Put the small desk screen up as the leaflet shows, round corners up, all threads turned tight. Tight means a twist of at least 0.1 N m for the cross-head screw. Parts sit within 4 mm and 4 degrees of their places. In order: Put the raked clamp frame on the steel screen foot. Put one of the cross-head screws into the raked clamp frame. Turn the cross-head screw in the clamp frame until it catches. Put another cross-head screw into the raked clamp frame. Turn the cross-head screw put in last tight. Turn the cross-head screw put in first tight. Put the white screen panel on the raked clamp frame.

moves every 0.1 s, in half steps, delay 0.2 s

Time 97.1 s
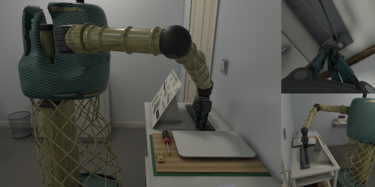C518 R586632536500600500548500412010e530514449

R499498515500598500500
R502498516500600500500
R506498515500602500500
R507500515500602498500e507504513
R509500512500602500500e507504513
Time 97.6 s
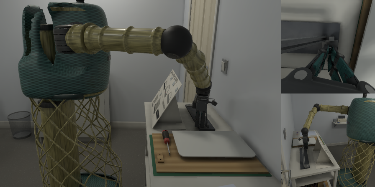C518 R586632540500600500457500410010e532513452

R512500509500602500500
R512500508498602498500
R512500506500580500500e503510505
R505500503500538500500
hold
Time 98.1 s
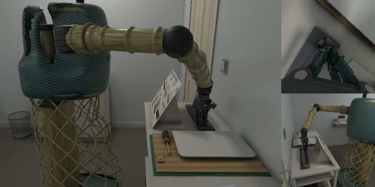C518 R589632542500600500403500477010e533514454

hold
R500500502500498500510
R498500500500488500505
R494500499500452500500
R491500496500416500500
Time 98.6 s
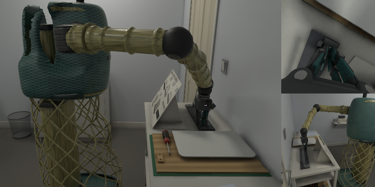C518 R589632542500600500403500478018e533515454

R488500492500400500500
R488500491500398500500
R491500490500398500500e493500487
R495500487498398500500e493502487
R497500486498400502500e493504487
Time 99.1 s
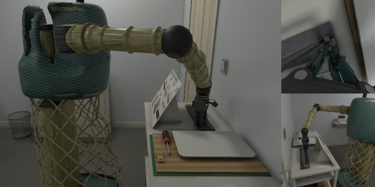C518 R586632540501600500456501410015e532514452

R499500486500402502500e493498489
R501500487500402500500e497496495
R504500489500402500500e497498495
R506500488500402502500e496502493
R508502490500402502500
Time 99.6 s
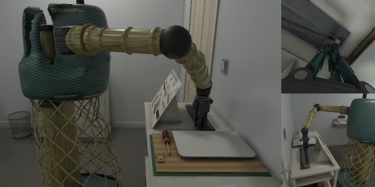C518 R587632537500600500547500412015e530513449

R510502491500402500500
R511502495500402500500
R514500497500404500500
R514500499500402500500
R510500500500424500500e503508505
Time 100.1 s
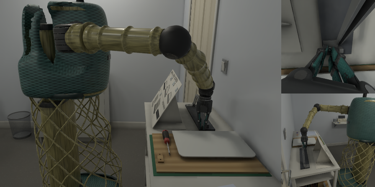C518 R589632535500600500599500484015e530514449

R504500501500464500500e500506500
hold
hold
R498500502498500500500
hold
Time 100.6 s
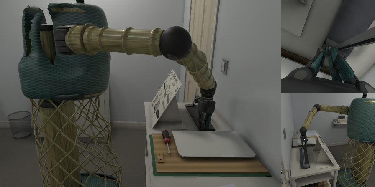C518 R591632534500600501598500518015e530514449

hold
R500500500500504500485
R498500500500514500500
R494500499500546500500
R490500500500580498500
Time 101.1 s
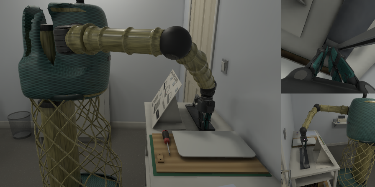C518 R591632535500600500599500514010e531514450

R486500503500594498500
R487500505500596500500
R490500509500598500500e500508498
R490500510500598500500e500506500
R492500512500598500500e503502505
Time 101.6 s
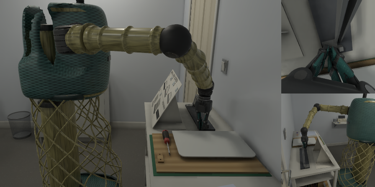C518 R587632535500600500576499435010e530513449

R493500514500598500500
R495500515500598500500
R499500515500598500500
R502500516500600500500
R504500516500602500500
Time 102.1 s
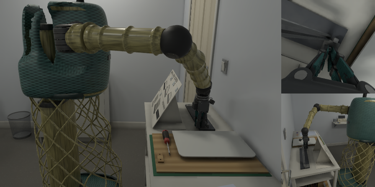C518 R586632539500600500494500400010e531513451

R506500515500602500500e504506507
R509500512500602500500
R510500510500600498500
R512500509500602498500
R510500508500578500500
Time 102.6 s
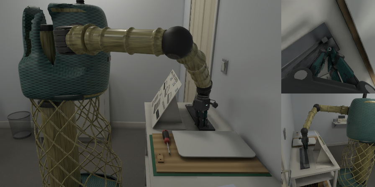C518 R588632542500600500415500448010e533514454

R505500505500538500500
hold
hold
R498500502500494500510
R498500502500484500505
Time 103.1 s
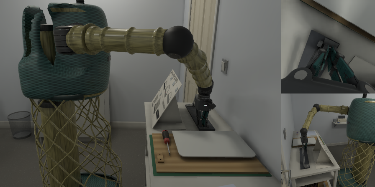C518 R589632542500600500402500482010e533514455

R494500499500452500500e496504493
R488500494500416500500
R488498491500400500500
R490498490500398500500
R491500490500398502500
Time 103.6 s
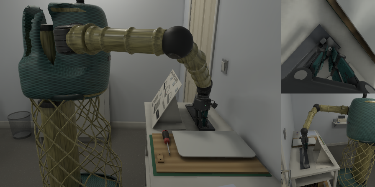C518 R587632541500600500425500433015e533514453

R493500489500398502500e493502487
R497500486500400500500e493502487
R499500486500400500500e493500487
R501500487500402500500e496502493
R504500489500402500500e497498495
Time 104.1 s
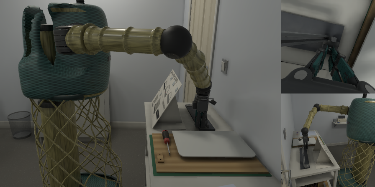C518 R586632538500600500512500401015e531513450

R508500488500402500500e497498495
R510498490500402500500e497502495
R510500491500404502500e500500500
R511502493498404502500e500504500
R512500497500402500500
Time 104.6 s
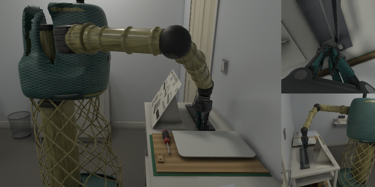C518 R588632535500600500586500449015e530514449

R512502499500402500500
R510502500500424500500
R506502501500464500500
hold
hold
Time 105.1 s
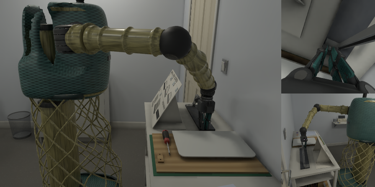C518 R591632534500600500598500518015e530514449

R498502502500504500485
R497502503500512500500
R492500502498546500500
R488500503498580500500
R487500505500596500500e497500495
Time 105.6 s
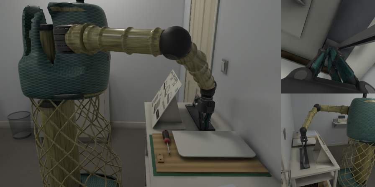C518 R590632534500600500600500503010e530514449

R487500507500600500500e497502495
R490500509500600500500e500500500
R491500512500598500500e503500505
R493500514500598500500e503502505
R495500515500600500500e503504505
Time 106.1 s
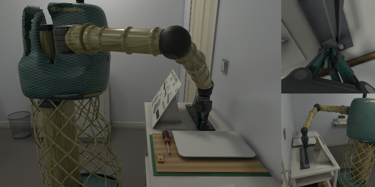C518 R587632536500600500564500423010e530514449

R497500515500600500500
R502500516500600500500
R504500516500602498500
R506500515500602498500
R509500514500602500500
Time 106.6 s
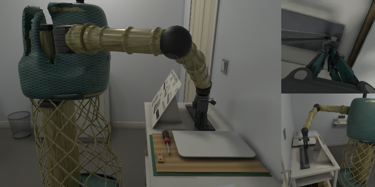C518 R586632539500600500476500403010e531514451

R511500512500604500500
R512500509500604498500e503510505
R514500507500602498500e503512505
R512500506500578498500e504504507
R507500503500538498500e503502503
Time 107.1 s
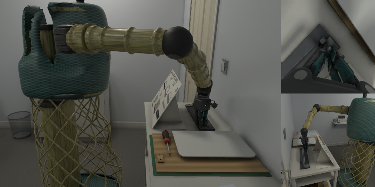C518 R589632542499600500406499465010e533515454

hold
hold
hold
R500500500500496500510
R498500500500486500505
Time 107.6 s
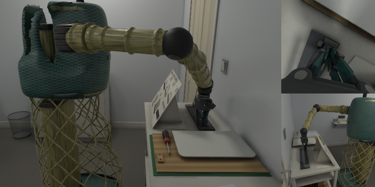C518 R589632543500600500402500482009e533515454

R493500497502452500500
R489500496500416500500
R488498492500400500500
R490498492500398502500
R491498490500398502500
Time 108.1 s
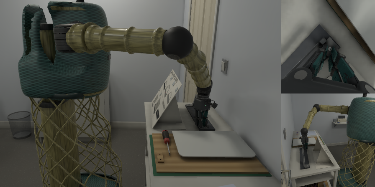C518 R587632542500600500425500433015e533514453

R493500487500398500500
R497500486500400500500e493504487
R499500486500402500500
R501500485500402502500
R506498488500402502500
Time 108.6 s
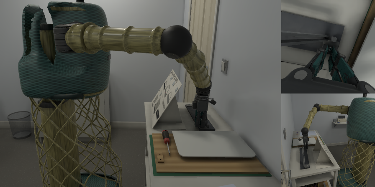C518 R586632538500600500511500401015e531514450

R506500490500402500500
R508500490500402500500
R510500491500402500500e497504495
R511500493500404500500e500506500
R512502497500404500500e500504500
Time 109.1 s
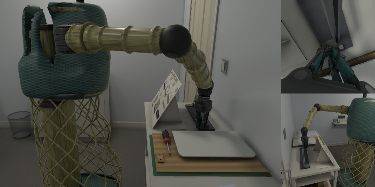C518 R588632535500600500586500450015e530513449

R514500499500402500500e503508503
R510502500500424500500
R504502501500464500500
hold
hold
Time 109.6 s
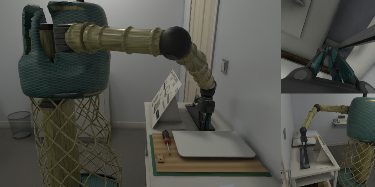C518 R591632534500600500598500518015e530515449

hold
R498502500500504500493
R496502501500514500493
R492502502498546500487
R488500503498580500500
R487500505500596500500
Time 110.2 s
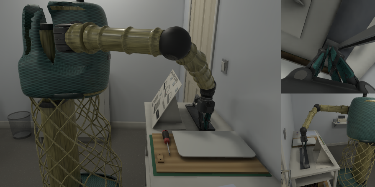C518 R590632534500600500600500503010e530514449

R487500507500598500500
R488500509500598500500e500502500
R490500510500598500500e500508498
R492500512500600500500e505506503
R495500513500598500500
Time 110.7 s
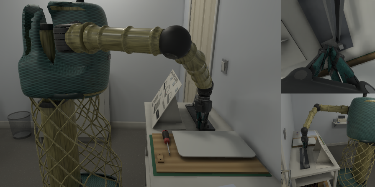C518 R587632536500600500564500423009e530514449

R497500515500598500500
R500500516500600500500
R502500516500600500500
R504500516500600498500
R507500515500602498500e505510505
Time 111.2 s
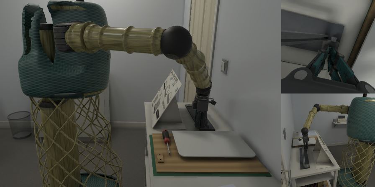C518 R586632539500600500475500403009e532514451

R509500512502602498500
R510500510502602498500
R512500509500600498500
R510500506500578500500
R505500503500538500500
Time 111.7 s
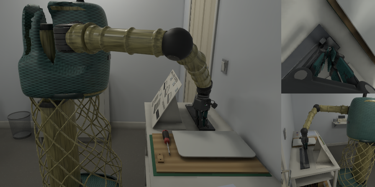C518 R589632542500600500406500465009e533515454

hold
hold
R498500502500496498510
R498500502500486500506
R494500499500452500500
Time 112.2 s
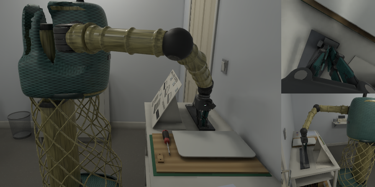C518 R589632543500600500402500481010e533515454

R488500494500416500500
R488498491500400500500
R490498490500398502500e495502487
R491498490500398502500
R493500489500398500500
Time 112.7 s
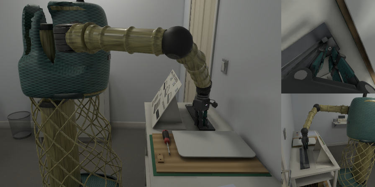C518 R587632541500600500440500420015e532514452

R497500486500400500500
R501498485500402502500
R503498487500402502500
R506500488500402500500e496506491
R506500488500402500500
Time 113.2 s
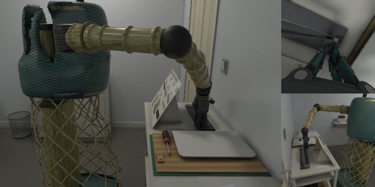C518 R586632537500600500530500404015e531513450

R508500490500402500500
R511500493500402500500
R511500495500402502500
R512500497500404502500
R514502497500402500500e500506500
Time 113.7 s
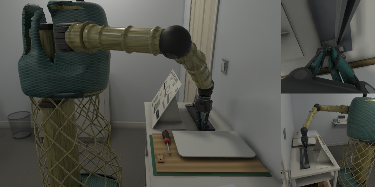C518 R589632535500600500594500467015e530513449

R510502500500424500500e500510500
R502502502500464500500e500506500
R500502502
hold
hold
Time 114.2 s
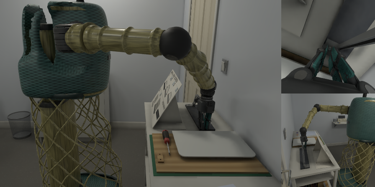C518 R591632534500600500598500519015e530515449

R498502502500504500492
R496502501500514500492
R492502502500546500487
R488502501500580500500
R486502503500596500500
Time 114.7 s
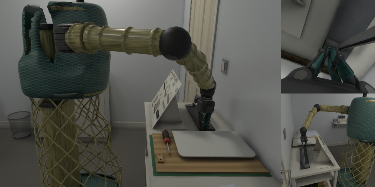C518 R590632534500600500600500503010e530514449

R487502507500600500500
R488502509500598500500
R490502510500598502500e500504500
R491502512500598502500e500506500
R493502514500600500500e503506505
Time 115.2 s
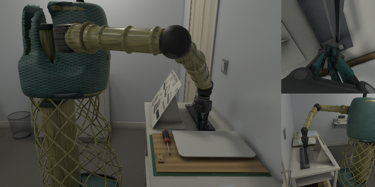C518 R587632536500600500564500423009e530514449

R495502515500598500500e503506505
R497502515500600500500
R500502516500602500500
R504502516500602500500
R506502515500604500500
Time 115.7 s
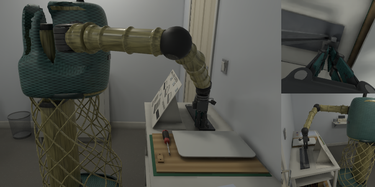C518 R586632539500600500476500403009e531514451

R507502515500604498500
R511502512500602498500
R512502509502604498500
R510502506502580500500
R505502505500538500500
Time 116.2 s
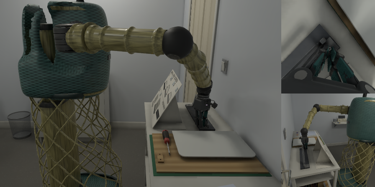C518 R589632542500600500406500465009e533515454

Re497510497
hold
hold
R498502502502498500510
R498502502502488500505
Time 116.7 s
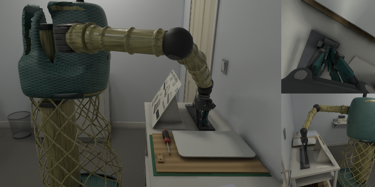C518 R589632542500600500402500481009e533515454

R494500499500452500500
R489500496500416500500e498502490
R486498493500402500500e495500487
R490498490500400502500e495498489
R491500490500398502500e493498489
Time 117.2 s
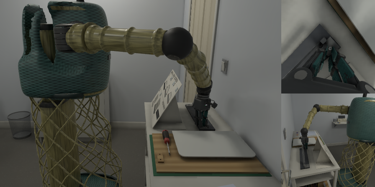C518 R587632542500600500425500433015e532515452

R495500487500398500500e493498487
R497500486500398500500
R499498486500400500500
R501498487500402502500
R506500488500402502500
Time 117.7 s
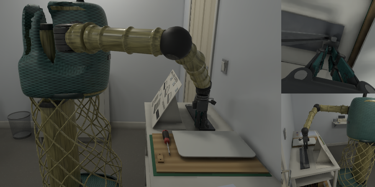C518 R586632538500600500512500401015e531514450

R508500490500402500500
R508498490500404500500e496506493
R510500491500404500500e497508495
R513500493500402500500
R512502497500402500500
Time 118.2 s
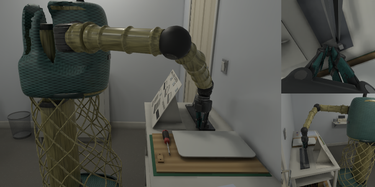C518 R588632535500600500586500450015e530514448

R512502499500404500500
R510502500500424500500
R504502499500464500500
R500502500
hold
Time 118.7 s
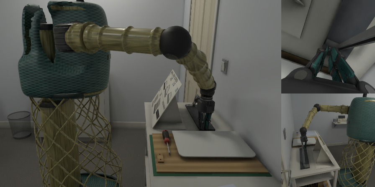C518 R591632535500600501598500519014e530514449

R500502500498500500500
hold
hold
R498502500500504500486
R498502500500514500500
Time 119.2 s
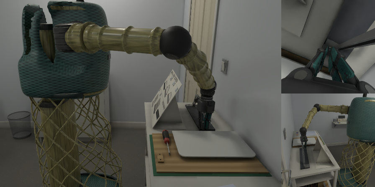C518 R591632535500600500598500519014e531514450

R492502500500548500500
R488502501500580500500e497500495
R486502503498596500500e497502495
R487502505498598500500e500502500
R488502509500598500500e500500500
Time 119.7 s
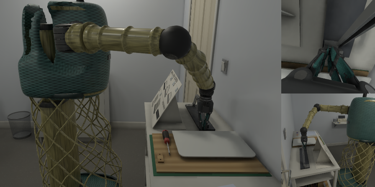C518 R589632535500600500595500468009e530514449

R490502510500598500500e500502500
R491502512500598500500
R493502514500598500500
R495502515500598500500
R497502515500598500500
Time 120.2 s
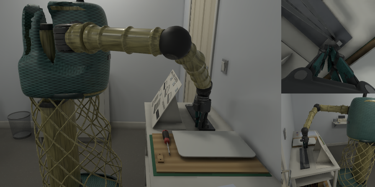C518 R586632537500600500531500405009e531514449

R500502516500600500500
R504502516500602500500e505510505
R506502515502602500500
R507502513502604498500
R509502512500602498500
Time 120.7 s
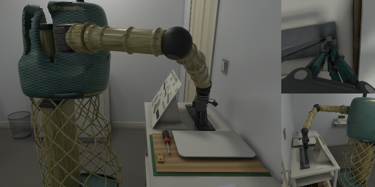C518 R587632541500600500441500419009e532515452

R512502509500602500500
R510502508500578500500
R503502505502536500500
R501502504502510500500
R498502502
